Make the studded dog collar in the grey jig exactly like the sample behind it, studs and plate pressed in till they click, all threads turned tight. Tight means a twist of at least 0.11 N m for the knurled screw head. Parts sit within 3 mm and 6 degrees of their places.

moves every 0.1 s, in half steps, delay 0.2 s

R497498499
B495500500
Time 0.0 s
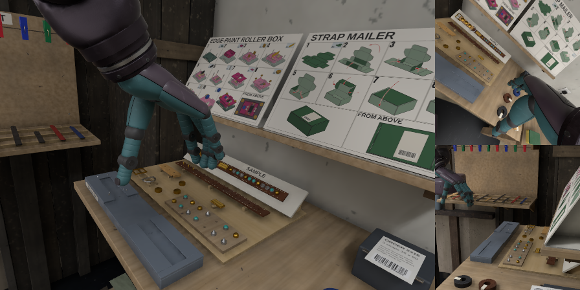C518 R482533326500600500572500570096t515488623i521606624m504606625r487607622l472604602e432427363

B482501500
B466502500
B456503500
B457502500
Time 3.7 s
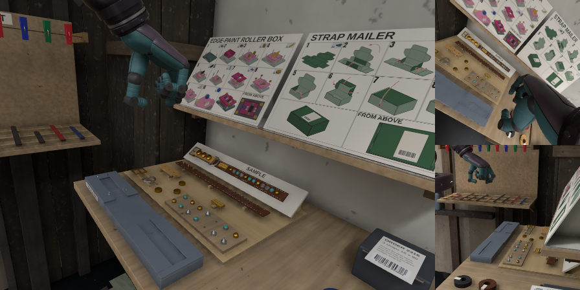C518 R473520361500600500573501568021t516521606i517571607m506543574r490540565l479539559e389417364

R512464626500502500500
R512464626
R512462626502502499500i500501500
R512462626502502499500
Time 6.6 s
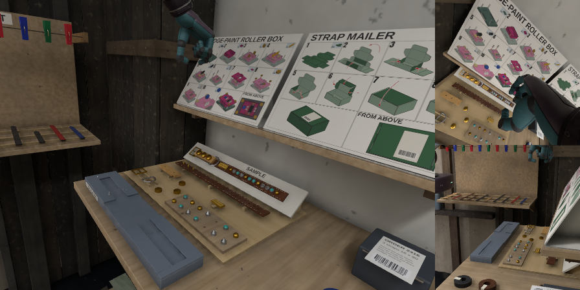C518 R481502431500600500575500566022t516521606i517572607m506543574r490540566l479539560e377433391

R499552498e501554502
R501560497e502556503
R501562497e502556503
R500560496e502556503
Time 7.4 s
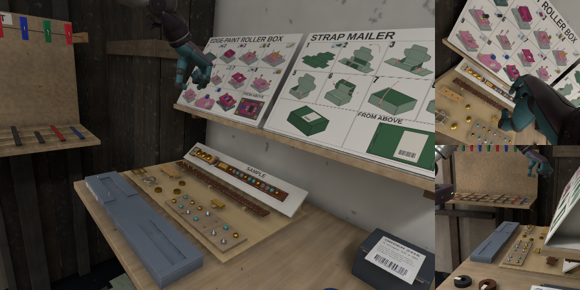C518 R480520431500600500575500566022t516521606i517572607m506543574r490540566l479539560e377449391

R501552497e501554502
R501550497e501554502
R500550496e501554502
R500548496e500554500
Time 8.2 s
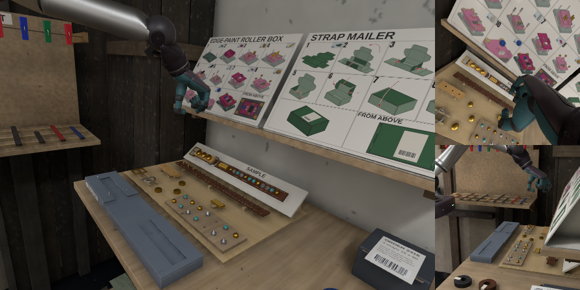C518 R480537431500600500575500566022t516521606i517572607m506543574r490540566l479539560e377466391

R501548497e501554502
R500552496e503554501
R500552496e503554501
R500554496e503554501
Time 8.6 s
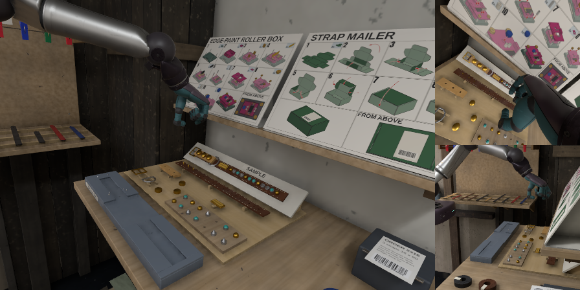C518 R480546431500600500575500566022t516521606i517572607m506543574r490540566l479539560e377475391

R501550497e501554502
R501548497e501554502
R501548497e501554502
R499550498e500554500
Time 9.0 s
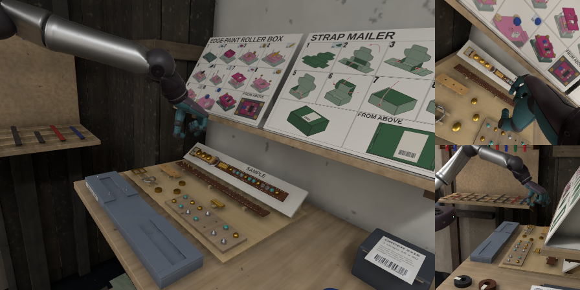C518 R480555430500600500575500566022t516521606i517572607m506543574r490540566l479539560e377484391

R499554498e500554500
R499552498e500554500
R500552496e501554502
R500550496e501554502
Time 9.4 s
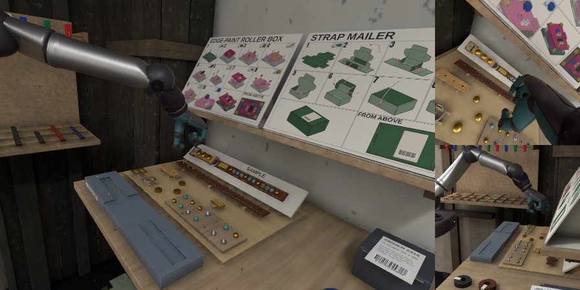C518 R480563431500600500575500566022t516521606i517572607m506543574r490540566l479539560e377493391

R501550497e501554502
R501550497e503554501
R501550497e502554499
R501546497e502554499
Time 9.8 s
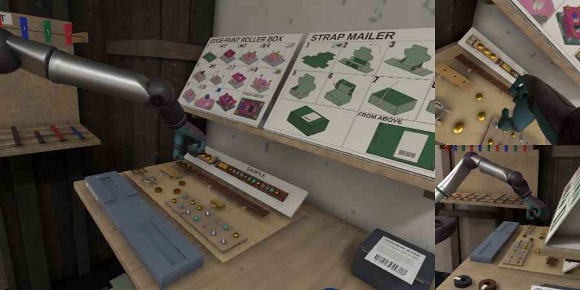C518 R480572431500600500575500566022t516521606i517572607m506543574r490540566l479539560e377502391

R501538497e499550498
R501528497e500540500
R499518498e500526500
R499510498
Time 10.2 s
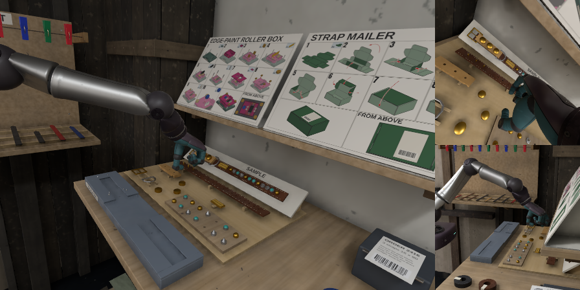C518 R481580430500600500575500566022t516521606i517572607m506543574r490540566l479539560e377510391

hold
hold
hold
R508504505501500502500
R519508514504500502500
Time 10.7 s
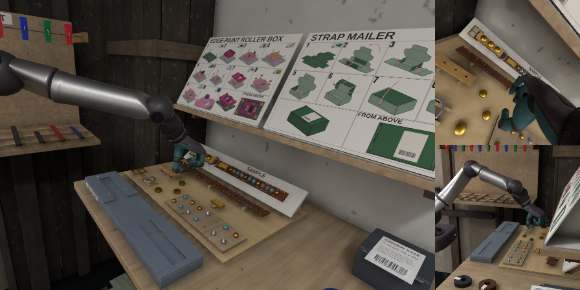C518 R480581431500600500575500566022t516521606i517572607m506543574r490540566l479539560e377513391

R532516527506500506500
R546522537509500506500
R561530554511500510500
R573536565515500512500
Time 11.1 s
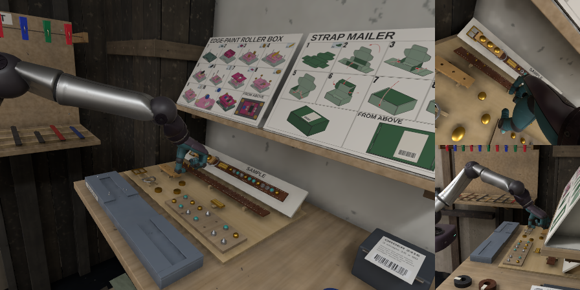C518 R483583433499600501575500566022t516521606i517572607m506543574r490540566l479539560e380515392

R569540563515502512500
R555540548511502510500
R533536529509500506500
R519530514508500505500
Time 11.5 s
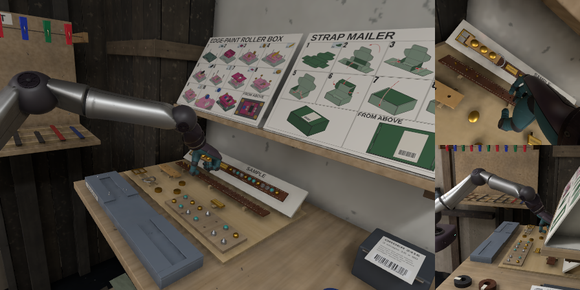C518 R494588443493599508575500566022t516521606i517572607m506543574r490540566l479539560e394525396

R509520506
hold
hold
hold
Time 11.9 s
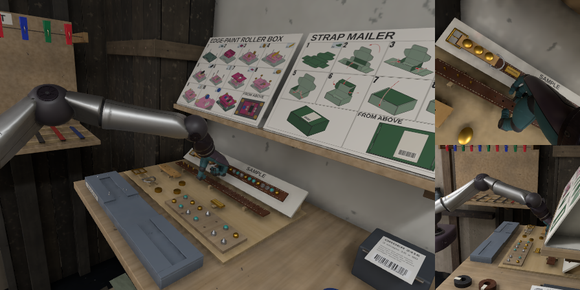C518 R498594447489599512576500566022t516521606i517572607m506543574r490540566l479539560e401530396

hold
hold
hold
R497500499
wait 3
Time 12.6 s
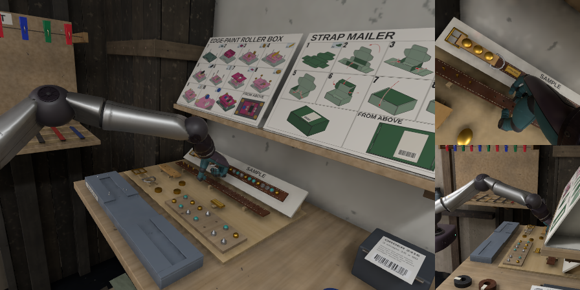C518 R498594448489599513576500565022t516521606i517572607m506543574r490540566l479539560e401530397

R501498497
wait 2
R499506498
R499514498
R499518498
R501516497
hold
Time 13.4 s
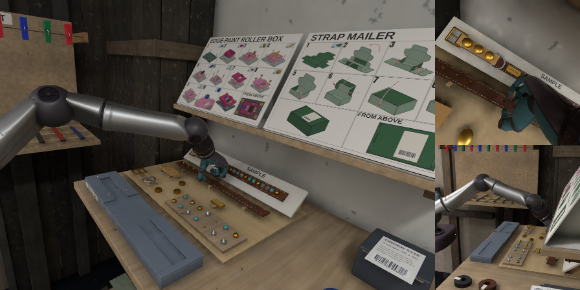C518 R498595448489599513576500565022t516521606i517572607m506543574r490540566l479539560e401531397

hold
hold
Rt501505500i500495500
hold
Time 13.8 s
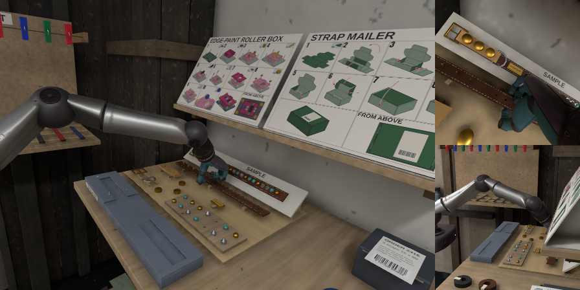C518 R498598448489599513576500565022t516521606i517572607m506543574r490540566l479539560e401531397

Ri501495500
Rt500499499i500499499
Rt500504498i501495498m500500498r500500498l500501498
Rt501509497i502491496m500500497r500500497l501500497
Rt501511497i502490496m500500497l501500497
R499492498t501512496i502489496m500500497r500500497l501500497
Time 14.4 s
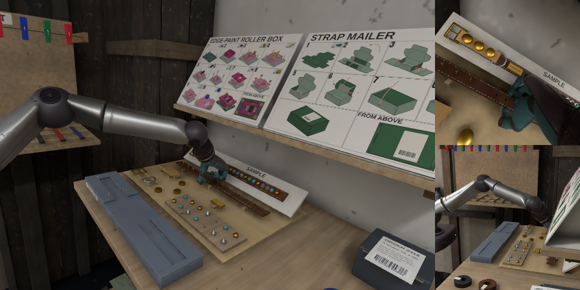C518 R498598448489599513576500565016t517525606i517567607m506543573r490540565l479539559e401531397

R499484498m500500497r500500497
R498474497m500500497r500500497l500500498
R496464493m500500497r500500497l500500498
R486458485
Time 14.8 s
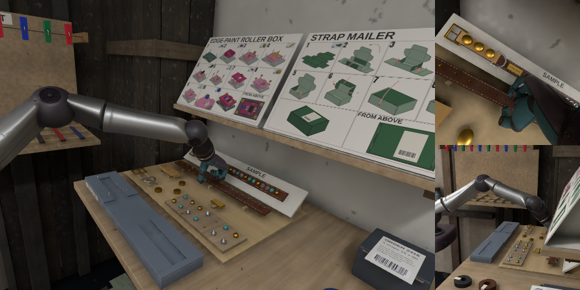C518 R498596448489599513576500565015t517525607i518566607m506543569r491540561l479539555e401531397

R473456472m500500497r500501497l500501498
R449466450
R426480429
R411492414t502512494i501491497m500501498r499501499l500501499e420420461
